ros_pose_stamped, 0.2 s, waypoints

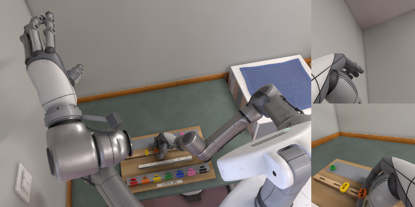R 609 -112 24, 23 54 -81, 92 -40 0, 9, tips 17 32 122, 18 68 123, 7 47 77, -11 44 69. L 504 146 852, 77 -62 -17, -35 -19 -92, 104, tips 9 10 133, 25 -112 135, 6 -113 135, -11 -113 131. Base. Camera -7 313 1235, 52 -39 -76, -66 -75 -8
right_pose: {position: {x: 0.6095, y: -0.1116, z: 0.0242}, orientation: {x: -0.797, y: -0.521, z: -0.255, w: 0.169}}
right_gripper: {position: 0.0091}
right_thumb: {thumb_x: 0.0167, thumb_y: 0.0323, thumb_z: 0.1216}
right_index: {index_x: 0.0181, index_y: 0.0684, index_z: 0.1231}
right_middle: {middle_x: 0.0067, middle_y: 0.0467, middle_z: 0.0770}
right_ring: {ring_x: -0.0105, ring_y: 0.0437, ring_z: 0.0686}
left_pose: {position: {x: 0.5037, y: 0.1464, z: 0.8525}, orientation: {x: -0.452, y: 0.617, z: -0.624, w: 0.164}}
left_gripper: {position: 0.1037}
left_thumb: {thumb_x: 0.0088, thumb_y: 0.0099, thumb_z: 0.1331}
left_index: {index_x: 0.0249, index_y: -0.1124, index_z: 0.1349}
left_middle: {middle_x: 0.0065, middle_y: -0.1126, middle_z: 0.1353}
left_ring: {ring_x: -0.0113, ring_y: -0.1132, ring_z: 0.1313}
base: {forward: 0.0000, left: 0.0000, turn_left: 0.000}

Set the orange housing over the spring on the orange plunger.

right_pose: {position: {x: 0.6098, y: -0.1110, z: 0.0281}, orientation: {x: -0.797, y: -0.521, z: -0.255, w: 0.169}}
right_gripper: {position: 0.0000}
right_thumb: {thumb_x: 0.0165, thumb_y: 0.0366, thumb_z: 0.1204}
right_index: {index_x: 0.0185, index_y: 0.0645, index_z: 0.1215}
right_middle: {middle_x: 0.0067, middle_y: 0.0466, middle_z: 0.0740}
right_ring: {ring_x: -0.0105, ring_y: 0.0437, ring_z: 0.0656}
left_pose: {position: {x: 0.5038, y: 0.1463, z: 0.8524}, orientation: {x: -0.452, y: 0.617, z: -0.624, w: 0.164}}
